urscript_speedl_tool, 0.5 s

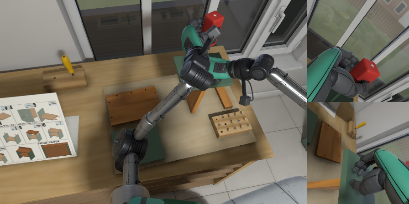R 188 632 463, -10 92 37, -97 -18 17, 15, tips 15 32 124, 24 62 125, 6 62 125, -10 40 66, -21 39 59. L 175 439 516, 70 25 67, 69 1 -73, 38, tips 18 -20 124, 22 -72 126, 4 -73 125, -13 -75 121, -27 -69 109. Base. Camera 880, 1 87 50, 100 -1 0

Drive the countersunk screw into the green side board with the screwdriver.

speedl(in_tool([0.000, 0.000, 0.000, 0.00, 0.00, 0.00]), a=5) # right
rq_move(206) # right
set_thumb([0.002, 0.000, 0.001]) # right
set_index([0.000, 0.000, 0.000]) # right
set_middle([0.000, 0.000, 0.000]) # right
set_ring([0.000, 0.000, 0.000]) # right
set_little([0.000, 0.000, 0.000]) # right
speedl(in_tool([-0.016, 0.001, 0.008, 0.01, 0.00, 0.02]), a=5) # left
rq_move(194) # left
set_thumb([0.000, 0.000, 0.000]) # left
set_index([0.000, 0.000, 0.000]) # left
set_middle([0.000, 0.000, 0.000]) # left
set_ring([0.000, 0.000, 0.000]) # left
set_little([0.000, 0.000, 0.000]) # left
set_base([0.000, 0.000, 0.000])
